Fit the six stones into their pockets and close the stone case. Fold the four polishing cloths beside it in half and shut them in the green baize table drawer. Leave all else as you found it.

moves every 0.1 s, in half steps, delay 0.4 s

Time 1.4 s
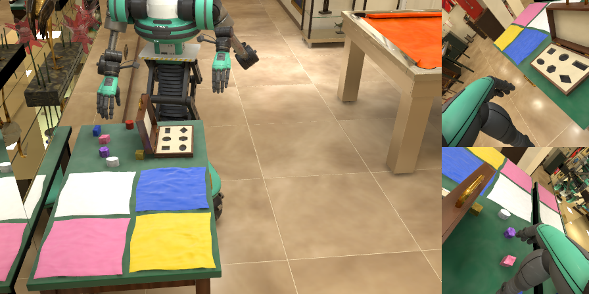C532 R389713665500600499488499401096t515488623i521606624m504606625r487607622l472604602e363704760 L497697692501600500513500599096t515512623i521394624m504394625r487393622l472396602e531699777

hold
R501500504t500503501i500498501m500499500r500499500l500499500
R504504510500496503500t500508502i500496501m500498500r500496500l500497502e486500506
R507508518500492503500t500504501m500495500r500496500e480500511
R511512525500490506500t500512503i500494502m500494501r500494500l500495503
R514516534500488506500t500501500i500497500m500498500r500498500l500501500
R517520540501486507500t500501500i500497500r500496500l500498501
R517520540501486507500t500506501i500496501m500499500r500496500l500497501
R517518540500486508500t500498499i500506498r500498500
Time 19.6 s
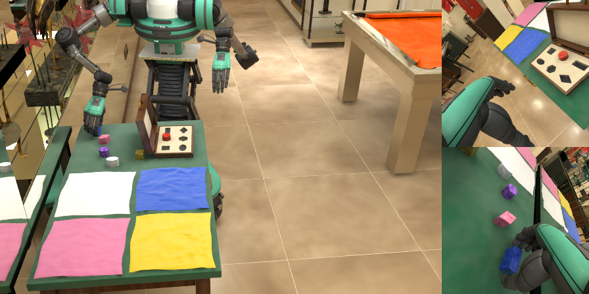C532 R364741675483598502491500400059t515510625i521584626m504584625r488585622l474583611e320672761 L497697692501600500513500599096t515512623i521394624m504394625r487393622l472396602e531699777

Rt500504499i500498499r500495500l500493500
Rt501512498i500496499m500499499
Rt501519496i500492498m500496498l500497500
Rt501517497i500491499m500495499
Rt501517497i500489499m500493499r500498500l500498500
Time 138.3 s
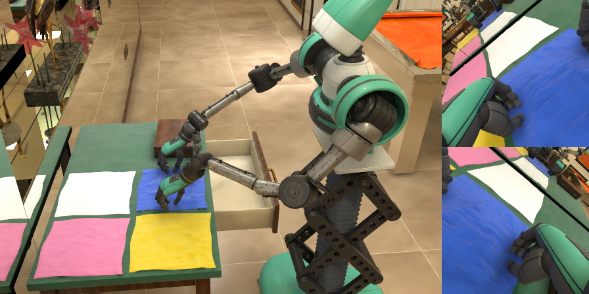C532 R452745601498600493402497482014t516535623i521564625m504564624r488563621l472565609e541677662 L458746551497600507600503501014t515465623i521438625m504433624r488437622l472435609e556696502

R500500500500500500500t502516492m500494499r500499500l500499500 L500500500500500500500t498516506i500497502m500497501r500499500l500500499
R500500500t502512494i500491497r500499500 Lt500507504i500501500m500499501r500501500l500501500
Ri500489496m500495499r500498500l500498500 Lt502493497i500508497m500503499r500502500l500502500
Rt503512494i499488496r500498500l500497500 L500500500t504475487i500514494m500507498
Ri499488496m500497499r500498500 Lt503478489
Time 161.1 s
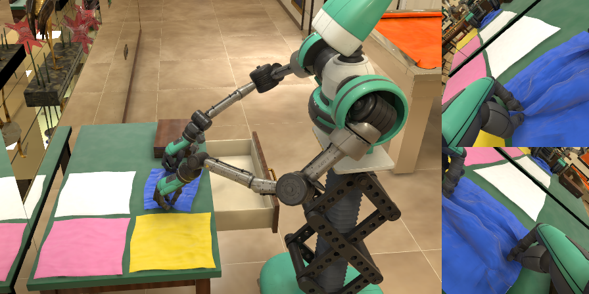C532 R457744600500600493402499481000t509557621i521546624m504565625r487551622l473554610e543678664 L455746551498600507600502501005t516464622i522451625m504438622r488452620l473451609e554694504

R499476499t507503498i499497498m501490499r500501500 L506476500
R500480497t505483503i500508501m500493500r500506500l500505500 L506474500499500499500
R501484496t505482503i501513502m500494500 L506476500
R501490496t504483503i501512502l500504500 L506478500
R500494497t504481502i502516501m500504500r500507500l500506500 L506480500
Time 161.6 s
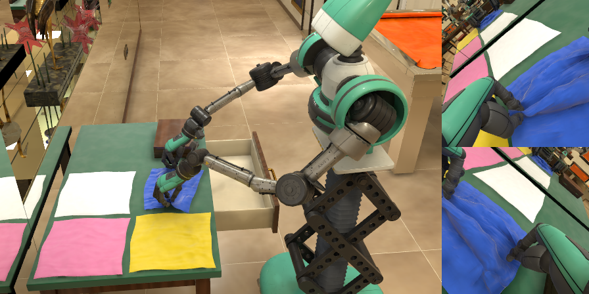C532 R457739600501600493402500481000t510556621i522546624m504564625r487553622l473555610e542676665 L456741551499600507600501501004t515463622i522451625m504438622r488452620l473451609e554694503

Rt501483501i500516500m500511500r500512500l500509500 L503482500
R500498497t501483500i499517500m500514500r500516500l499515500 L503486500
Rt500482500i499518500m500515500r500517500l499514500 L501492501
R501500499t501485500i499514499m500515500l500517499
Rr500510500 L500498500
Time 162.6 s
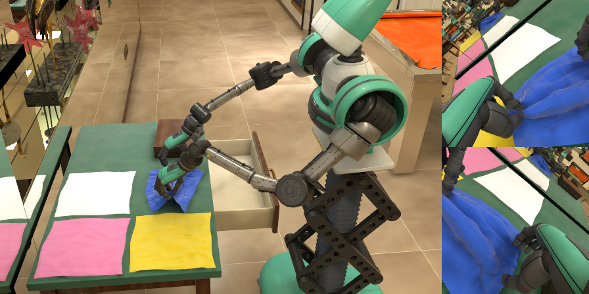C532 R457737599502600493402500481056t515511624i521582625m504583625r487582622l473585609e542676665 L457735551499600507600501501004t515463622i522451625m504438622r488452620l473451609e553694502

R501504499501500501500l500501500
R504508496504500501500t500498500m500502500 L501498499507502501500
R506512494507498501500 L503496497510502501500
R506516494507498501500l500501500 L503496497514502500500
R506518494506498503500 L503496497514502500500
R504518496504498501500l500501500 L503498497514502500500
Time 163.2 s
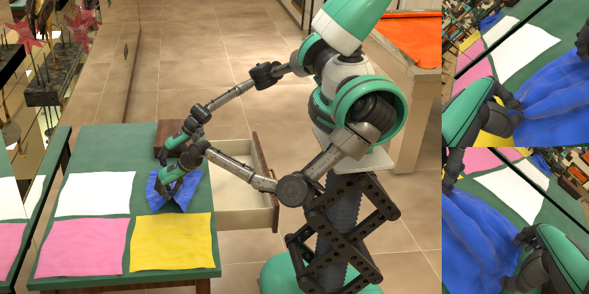C532 R457738599501600494402500481063t515508625i521585626m504586625r487586622l472587609e542676665 L457735552499600509600501501004t515463622i522451625m504438622r488452620l473451609e554694502

R501516499 L501498499511502500500
R500510500501500501500 L501498499508502500500
R500506500 L501498499
R501506501
hold
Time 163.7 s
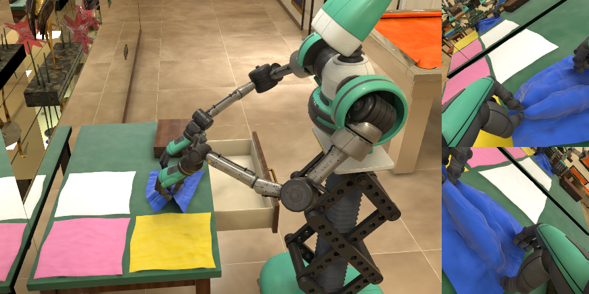C532 R458742598500600499402500480063t515508624i521585626m504586625r487586622l472588609e542678663 L458734551499598520600501499004t515463622i522451625m504438622r488452620l473451609e556695499

hold
Rm500501500
hold
R501502499
R501506499
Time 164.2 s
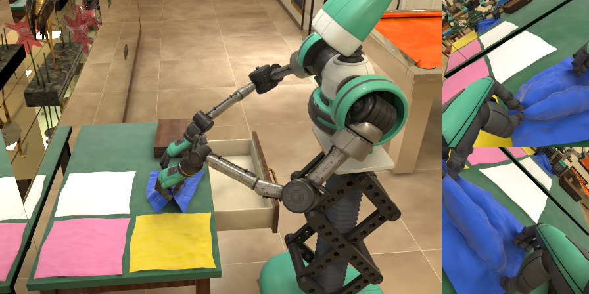C532 R458743598499600499402499480063t515508624i521585626m504585625r487586622l472588609e542678663 L458734551499597522600501499004t515463622i522451625m504438622r488452620l473451609e557696499

R500512500
R500512500
R500512500
R503514500
R501512501
R501510501t500501501
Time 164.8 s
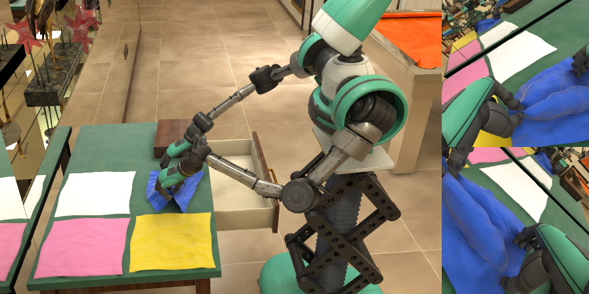C532 R458745598499600499402499480063t515508624i521585626m504586625r487586622l472588609e542679662 L458734551499597522600501499004t515463622i522451625m504438622r488452620l473451609e557696499

hold
Rt500502501m500502501
hold
R501510501
R501510501m501502501
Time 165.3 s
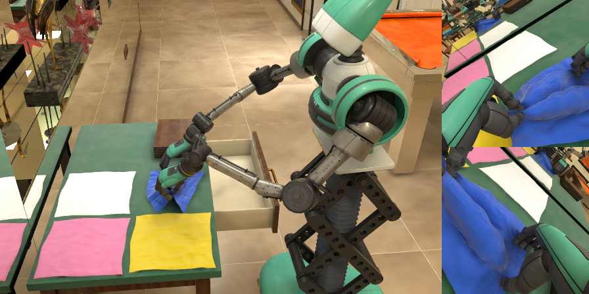C532 R458745598499600499402499480063t515507624i521585626m504585625r487586622l472588609e542679662 L458734551499597522600501499004t515463622i522451625m504438622r488452620l473451609e557696499

Ri500498500m500499500r500496500l500496500
Rt501506500i499496500m500498500r500494500l500494500
R504510501t501517498i499491499m500495499
R504510501501500499500t502530495i499485498m500491498l500497500
R504508501t503539491i500482497m500488498r500497500l500497500
R501508501500500500500t503537490i500483497m500487498r500493500l500493500
R503506500t502523492i500485497m501486499r500488500l500489500
R507504501t501511496i500488497m501486498r500488500l500488500
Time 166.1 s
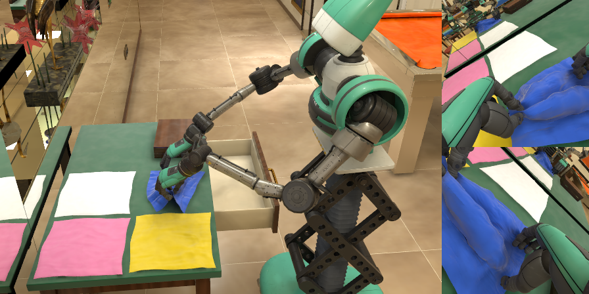C532 R459745598500600500402500480049t515514624i520576625m504581624r487580622l473582609e542679662 L458733551499597522600501499004t515463622i522451625m504438622r488452620l473451609e557696499

R510504501t501507498i500490498m500487499r500490499l500490500
R510504501t501508497i500487497m500491499r500492499l500492500
R507504501t501510496i499486496m500493499r500493500l500493500
R507504501t501512495i499486495m500492498r500494500l500494500
R510506501t501513494i499485495m500491498r500495500l500495500
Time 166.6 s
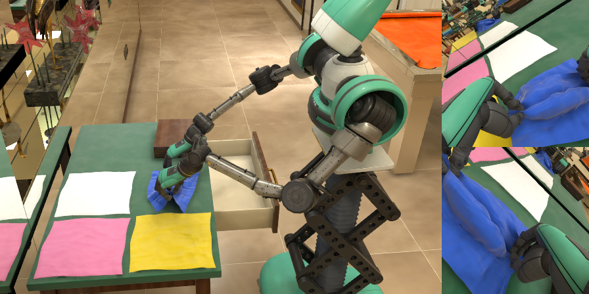C532 R459745598500600500402500480000t518549616i521560623m504562622r487566622l473568609e543679663 L458734551499597522600501499004t515463622i522451625m504438622r488452620l473451609e557696499

R510506501t501514493i500484494r500496500l500496500
R508506500t501515493i500483494m501490497r500496500l500497500
Rt501516492m501490497l500497500
Ri499483493r500497500l500497500
Rt501517491i499482493m500489496
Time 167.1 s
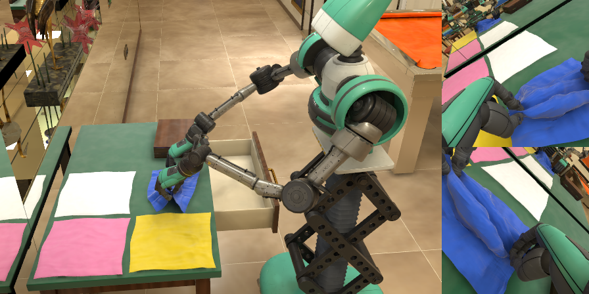C532 R460745598500600499402499480000t518549618i520558624m504559624r487557622l473559609e543679663 L458734551499597522600501499004t515463622i522451625m504438622r488452620l473451609e557696499

R506508500r500498500l500498500
Rt501519490m501489496r500498500l500498500
Ri495484493m501489496r500498500l500498500
Rt501520489r500498500l500498500
Rm501488495r500498500
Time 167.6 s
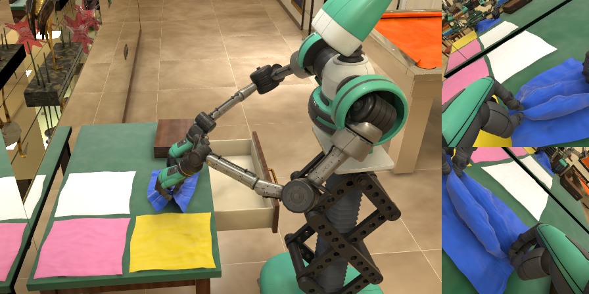C532 R461745598500600499402499480000t518549619i525553624m503557624r487553622l473554609e543679663 L458734551499597522600501499004t515463622i522451625m504438622r488452620l473451609e557696499

Rt502521489l500498500
hold
hold
Rt501521488m501487495r500499500
hold
hold
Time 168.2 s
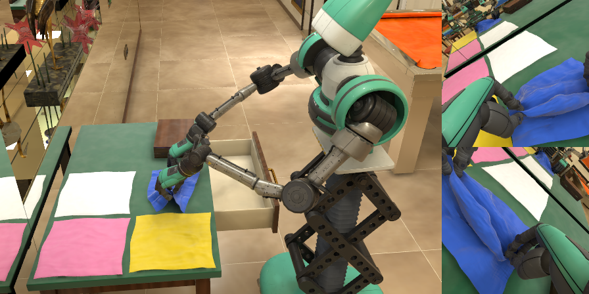C532 R461745598500600500402499480000t518549620i528551624m503557625r487550622l473551609e543679664 L458734551499597522600501499004t515463622i522451625m504438622r488452620l473451609e557696499

Rm502487495r500499500
Ri492487494l500499500
R504506501 L500498500503502500500
R504504501i494484492
R501494501497500497500t506520489i500480491m501489495 L500498500504502499500
R500486503 L501496501506502500500
R500476503496500499500m501489495r500499500 L503494500508504500500
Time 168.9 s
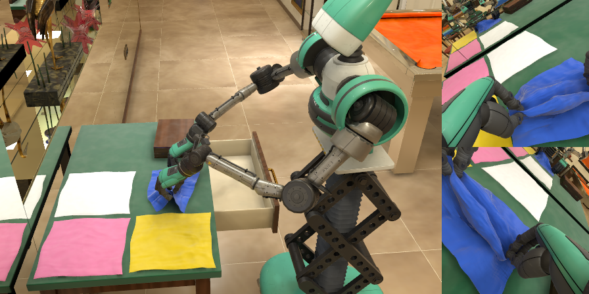C532 R461744598500600500402500480000t513551619i520554625m504554625r487548622l473550609e543679664 L458734551499597523600501498004t515463622i522451625m504438622r488452620l473451609e557696498

R500470503496500499500t506521488l500499500 L504492501510504499500
R500470503496500499500 L503492500510504499500
R499480501
L501500499503500500500
Rr500504500l500504500 L500500500
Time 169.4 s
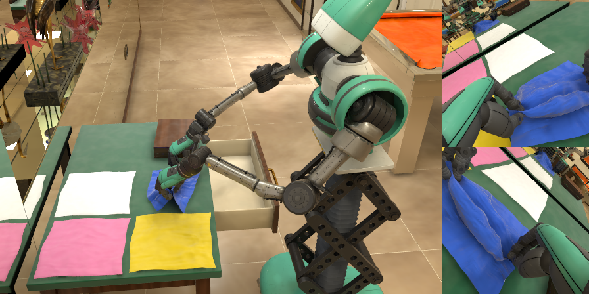C532 R461741598501600497402501480000t513551620i521551625m504553625r487547622l473550609e544677665 L458732552501596529600501496004t515463622i522451625m504438622r488452620l473451609e557696497

hold
Rt505516491i499485493m501491495
Rt504510495i500489496m501493497 L501500499
R501498499t503504497i500493498m501496498r500503500l499503500
R501494496t501497500i500499500m500498499l500503500
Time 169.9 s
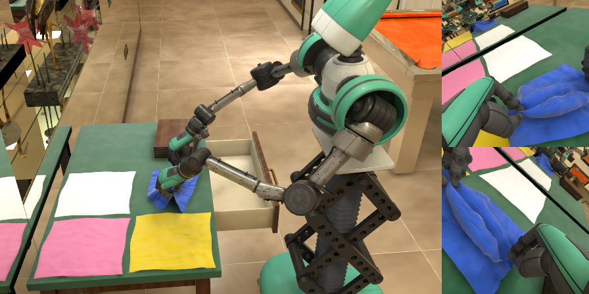C532 R461738599502600496402501480000t513551620i521552625m504553625r487550622l473552609e544677666 L458732552501595532600501495004t515463622i522451625m504438622r488452620l473451609e558696497

R503490489500498497500t500484503i499508501m500507500r500508500l500505500
R504486482501496496500t500477503i501516502m500514500r500513500l500513500 L501498501
R506488477503498494500t500474503i501521502m499520502r500516500l499516500 L501498501503500500500
R504490473503498494500t500478501i500519500m500518500r500517500l500515500
R503500475t500484501i498515499m500514500l500513500 L501498499
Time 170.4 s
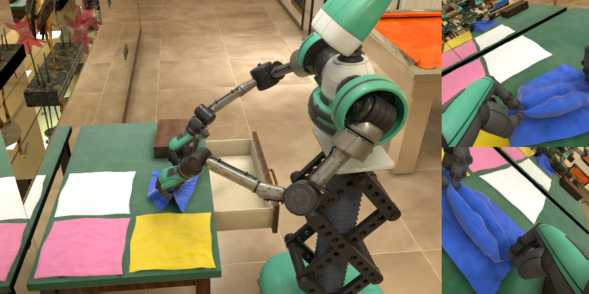C532 R461737598502600496402501480000t514548620i523552625m504553625r487553622l473555609e544677666 L459732552501595531600501495004t515463622i522451625m504438622r488452620l473451609e558696497

R501510476501500496500r500510500l501510500
R501520484l500508500 L501498499503500500500
R501524490t501499500i499501499
R501526499
R501522501t501501501i499499500 L501498501
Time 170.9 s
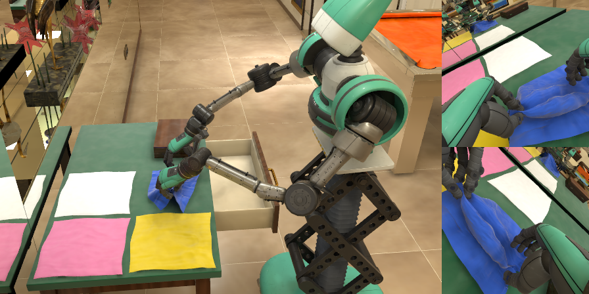C532 R462736592507600498403506478050t514514624i522580626m503579626r487577622l472578610e540677661 L459732552501595533600501495004t515463622i522451625m504438622r488452620l473451609e558696496

R501514501i500499500
R500508500500500500500
hold
R500502500 L501500499
R500500500
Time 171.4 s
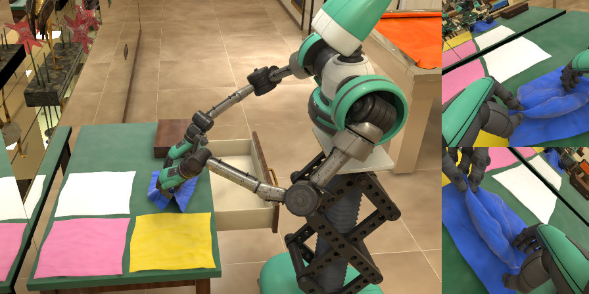C532 R463742591507600498403507478052t515513624i521580626m503580626r487580622l472583610e540679659 L459731552501594534600501495004t515463622i522451625m504438622r488452620l473451609e559696496

hold
hold
R500502500
R500508500
R500510500
R501510499
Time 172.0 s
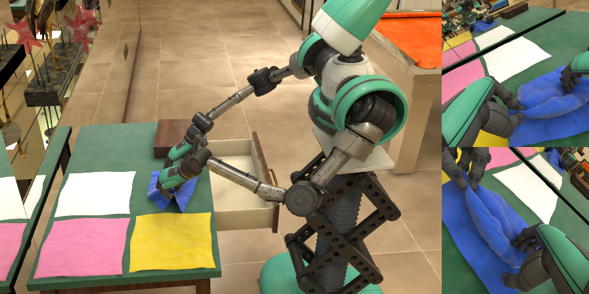C532 R463743590507600498403507478051t515514625i521580626m503580626r487580622l472583610e540680659 L459732552501594534600501495004t515463622i522451625m504438622r488452620l473451609e559696496

R503510500
Rm501501500
hold
R503506500500500497500
hold
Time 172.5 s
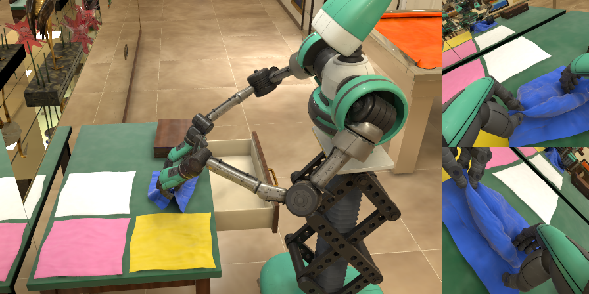C532 R462744590507600498403506478050t515514625i521579626m503579625r487580622l472583610e540680659 L459731552501594534600501495004t515463622i522451625m504438622r488452620l473451609e559696496

hold
Rt500501500r500497500l500497500
Rt501507499i499496499m500499500r500494500l500494500
Rt500502500i500498500m500498501r500498500l500499500
Rt500508499i500495500m500498500r500496500l500496500
Rt500499500i500500501m500500501r500499500l500501500
Rt500499500i500499500m500499500l500498500
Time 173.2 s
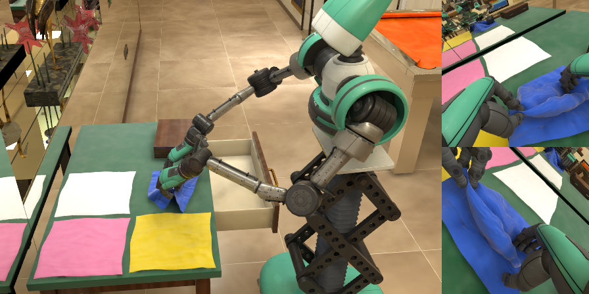C532 R462744590507600498403506478049t515516624i521579625m504579625r487577622l472580610e541680659 L459731552501594534600501495004t515463622i522451625m504438622r488452620l473451609e559696496

R506506500t501508499i500494499m500497500r500497500l500496500
Rt500501500i500498499r500501500l500499500
Rt500504500i500497500m500498500r500497500l500497500
Rt499496501i500502501m501495501r500502500l500502500
Rt500499501i500499501m501496501r500499500l500499500
Rt500499500i499500500m501500500r500499500
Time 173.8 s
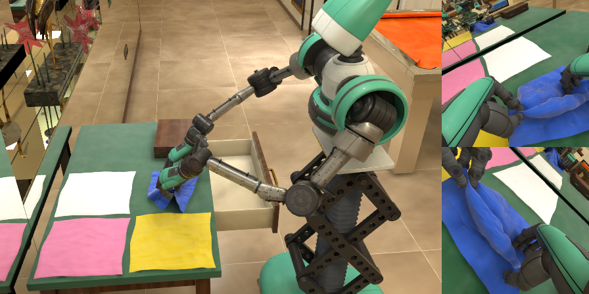C532 R462744590506600498403506478039t516522624i521573625m504579625r487573622l472575610e541680659 L459731552501594534600501495004t515463622i522451625m504438622r488452620l473451609e559696496

R506508500t500508498i500496499m500498499r500496500l500496500
Rt500504499l500499500
Rt500510498i500494499m500496500l500497500
Rt500498501i500499501m500498501l500499500
Rt500502500i500499500
Rt501515496i500492498m500494499r500499500l500499500
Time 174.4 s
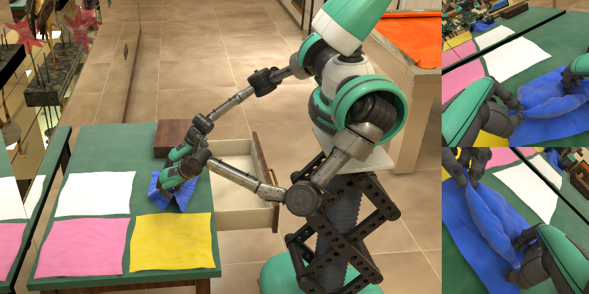C532 R462744591506600498403506478038t515523624i521572625m504579625r487572622l472574610e541680659 L459731552501594534600501495004t515463622i522451625m504438622r488452620l473451609e559696496

R506508500t503529489i500484495m501490498
Rt503529488i499484495m501488498r500498500l500498500
R506506500i499489496m500490498r500497500l500497500
Rt502514494i499489497m500492499r500496500l500496500
Rr500496500l500496500
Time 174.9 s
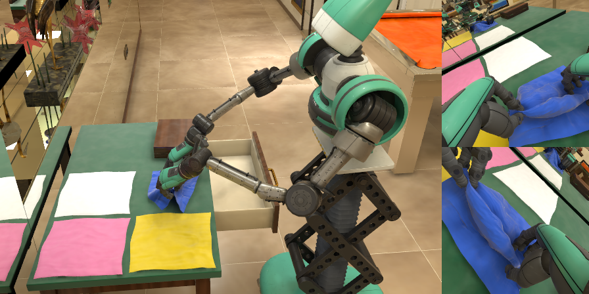C532 R462744590506600498403506478027t515531623i521566624m504579625r487570622l473572610e541680659 L459731552501594534600501495004t515463622i522451625m504438622r488452620l473451609e559696496

Rt502515493i500486496m500496500r500496500l500496500
R503504503m500496500r500496500l500496500
Rt503517492i500484495m500496500l500496500
R504506501t503518491i500483494m500495499r500497500
Ri499482494l500498500
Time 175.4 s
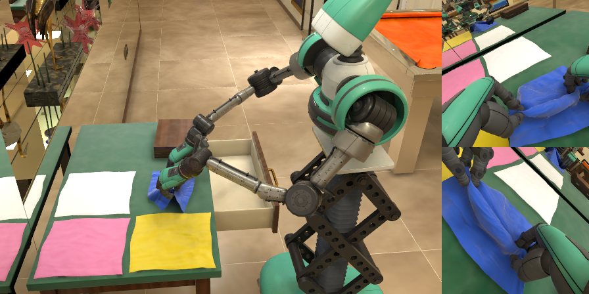C532 R463745590507600498403506478000t516547618i520560623m504566623r487565622l473568610e541680659 L459731552501594534600501495004t515463622i522451625m504438622r488452620l473451609e559696496

Rt502520489m500495498r500497500l500498500
Ri499481493
R504508501t503521489m500495499r500498500l500498500
hold
Ri498481492r500499500
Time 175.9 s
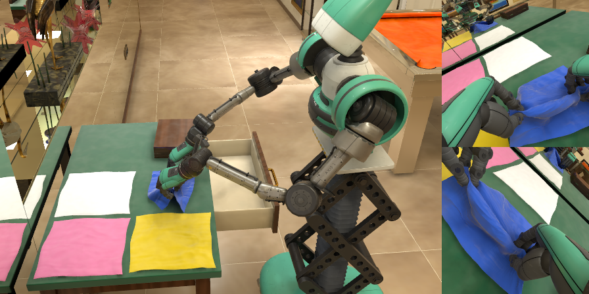C532 R463744591507600498403506478000t517547620i521560625m504563623r487560622l473562610e541680659 L459731552501594534600501495004t515463622i522451625m504438622r488452620l473451609e559696496

Rt502522488i498480492m501494498r500498500l500499500
R506508500
hold
Ri496479492m500494498l500499500
Rt502521488r500499500l500498500
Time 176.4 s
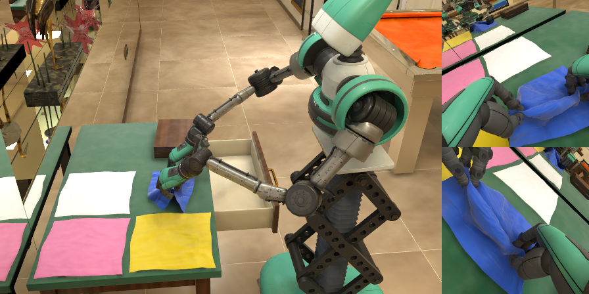C532 R463744591507600498403506478000t517548620i522560625m504562624r487558622l473560610e541680659 L459731552501594534600501495004t515463622i522451625m504438622r488452620l473451609e559696496

R507504499m500495498 L500496500
R506498500499500499500m500495498 L503492500
R503486503496500499500 L504486501497500500500
R500468506493500501500r500499500 L510478501494500500500
R497452508492500503500m500494498 L511470503493500499500
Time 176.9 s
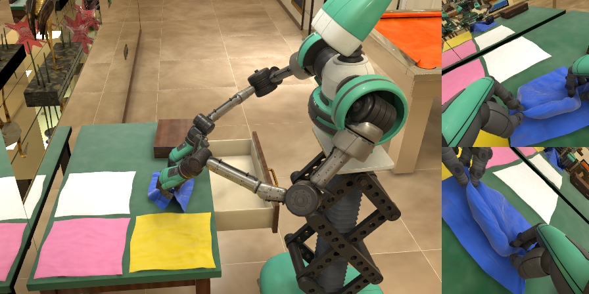C532 R463744591507600498403506478000t516550619i526558626m504560623r487556622l473558610e541680659 L459731552501594534600501495004t515463622i522451625m504438622r488452620l473451609e559696496

R497446508490500501500i493481492 L514466503492498500500
R497442508490500501500t504521489l500499500 L514464503492498500500
R501442507490500501500i496480491 L517464503493500499500
R504442507492500500500t507521489i500478491 L517464503493500499500
R506444508494500500500t507521488m501491497r500499500l500499500 L517466503494500500500
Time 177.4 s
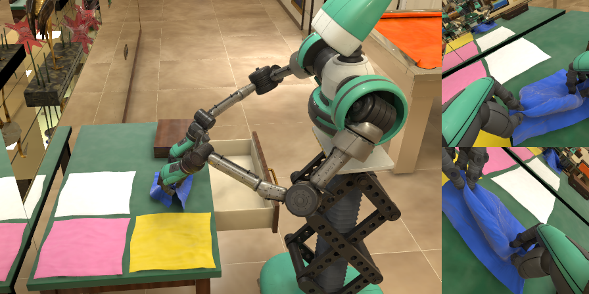C532 R464739591506600494403505478000t515550619i526557625m504560624r487555622l473557610e542679662 L461727552501595531600500495004t515463622i522451625m504438622r488452620l473451609e558696496

R504442507494500500500t505521488 L517466503494498500500
R506442506494500500500e500476517 L517466503494498500500
R506446506496500499500m502491496r500499500l500499500e500476517 L516468501494500500500
R504456504496500499500e500480514 L513472501494500500500
R503466503497500500500 L510480501
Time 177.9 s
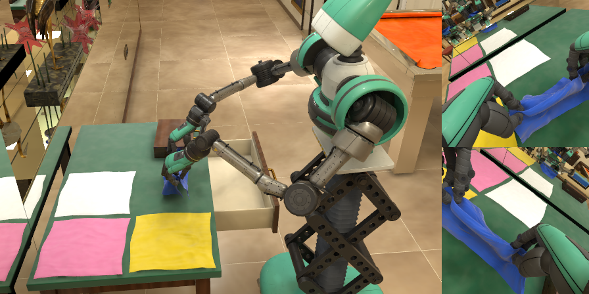C532 R464723593505599486403502478000t512552619i523556626m503562625r487554622l473556610e544673669 L465717553501597524600500496003t515463622i522451625m504438622r488452620l473451609e557695495

R503478503 L506486500
R501486501 L504492499499500499500
hold
L500498500
R500500503
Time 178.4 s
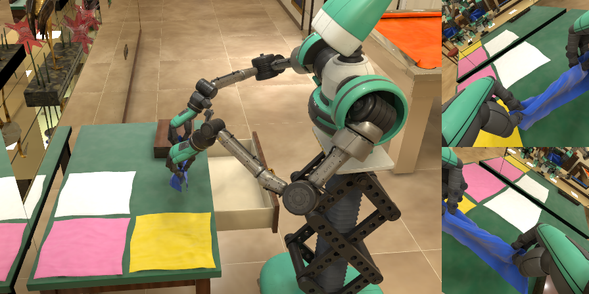C532 R465711594505598482402501478000t512552620i523557626m504562625r487553622l473555610e544669672 L469711553500598520600500497002t514461622i522450625m504439622r488452620l473451609e556694494

hold
hold
hold
hold
hold
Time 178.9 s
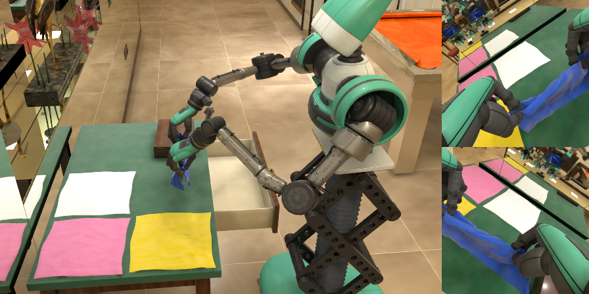C532 R465710594505598482403501478000t512552620i523557626m504562625r487553622l473555610e544669672 L469710553501598520600500497002t514461622i522450625m504439622r488452620l473451609e556694494

hold
hold
hold
hold
hold
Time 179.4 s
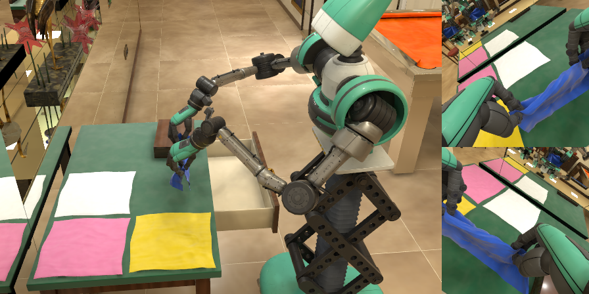C532 R466710594505598482402501478000t512552620i523557626m504562625r487553622l473555610e544669672 L469710553501598520600500497002t514461622i522450625m504439622r488452620l473451609e556694494

hold
hold
hold
hold
hold
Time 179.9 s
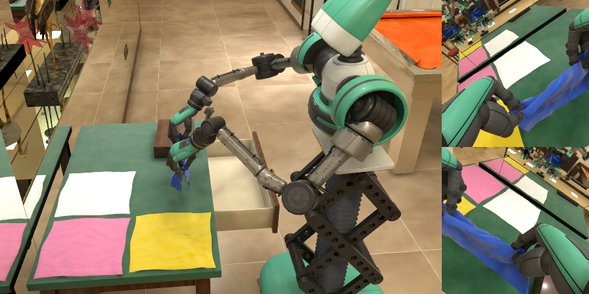C532 R466710594505598482402501478000t512552620i523557626m504562625r487553622l473555610e544669672 L469710553501598520600500497002t514461622i522450625m504439622r488452620l473451609e556694494

hold
hold
hold
hold
R504504501497500500500 L506504500
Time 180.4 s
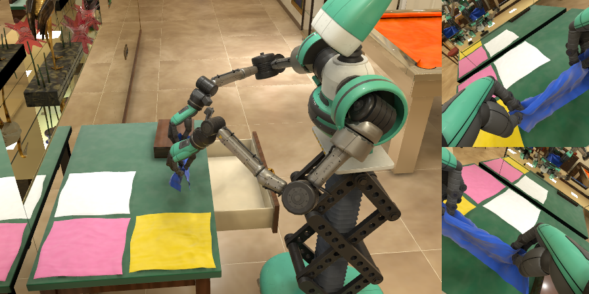C532 R466710594505598482402501478000t512552620i523557626m504562625r487553622l473555610e544669672 L469710553501598520600500497002t514461622i522450625m504439622r488452620l473451609e556694494

R510508501 L511510503
R517516503 L518518504
R521522504 L525524506499500501500
R528526506 L531528505
R531524505499500501500 L535528507
R535522507 L538524507
R537518505 L542520505
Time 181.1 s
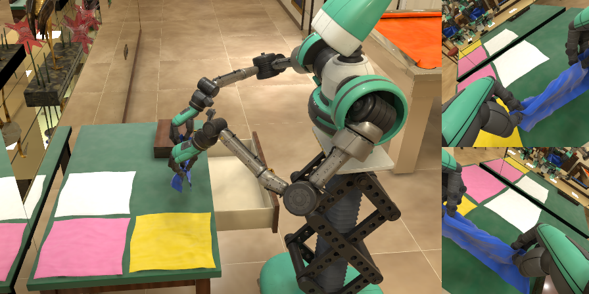C532 R467712595505598481402501478000t512552620i523557626m504562625r487553622l473555610e545669673 L471712554501598520600500497002t514461622i522450625m504439622r488452620l473451609e558695494

R540514505 L545514505
R540512505 L547514504
R541510504 L545514505
R541512504500500500500 L544516504
R538516504 L535522504
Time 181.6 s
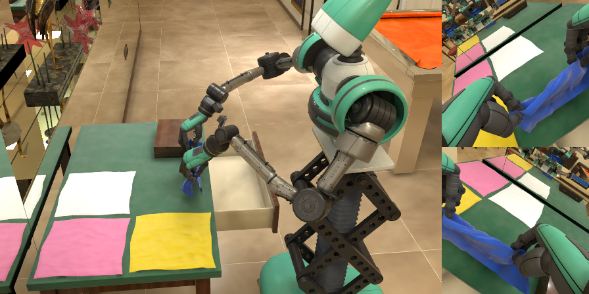C532 R476719596505598480402500478000t512552620i523557626m504562625r487553622l473555610e552670679 L481719555500598519600500497002t514461622i522450625m504439622r488452620l473451609e567700491

R534520505 L527532501m500501500e524506487
R523530503 L516540501e521504490
R511536503 L506546500e517504494
R503542500 L499546499500498500500
R501544501 L493546499
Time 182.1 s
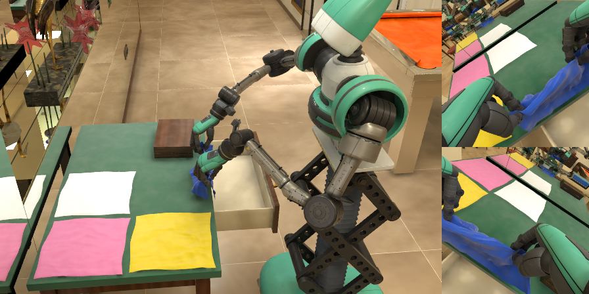C532 R487722597504598481402500478000t512552620i523557626m504562625r487553622l473555610e558669683 L492724557500598519600500497002t514461622i522450625m504439622r488452620l473451609e574703489

R497542500 L483540500
R492538500500500503500 L472532497500500503500
R483536497501500504500 L463526497499500504500
R477532497501502504500 L460524497499500504500
R477526497 L466520497499500504500
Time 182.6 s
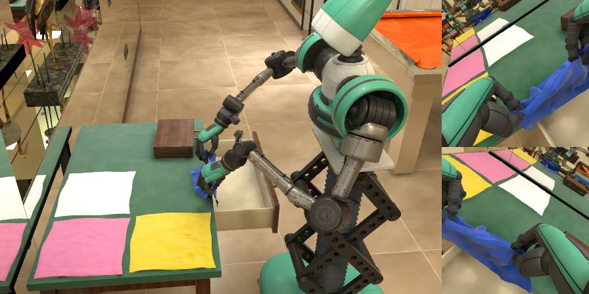C532 R489731598505598481402500478000t512552620i523557626m504562625r487553622l473555610e559671682 L492734557500598519600500498001t514461622i522450625m504439622r488452620l473451609e577704488

R483520500500500503500 L472514497
R489514500500500503500 L482510499
R493508499 L490506499499498501500
L496502499
R500500500501500501500
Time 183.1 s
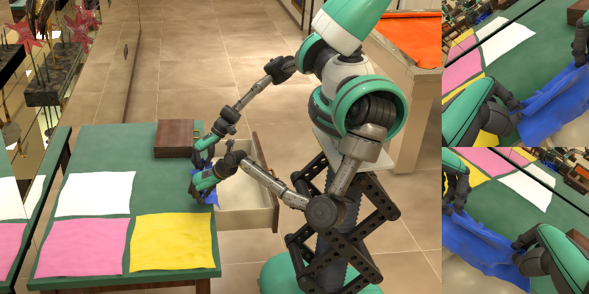C532 R484741597502598481402498478000t512552620i523557626m504562625r487553622l473555610e558677678 L483742556498598518600503498001t514461622i522450625m504439622r488452620l473451609e574704492

hold
hold
R500500500
R500504500503502508500 L501506499497500508500
R501510499504502516500 L501510499493500516500
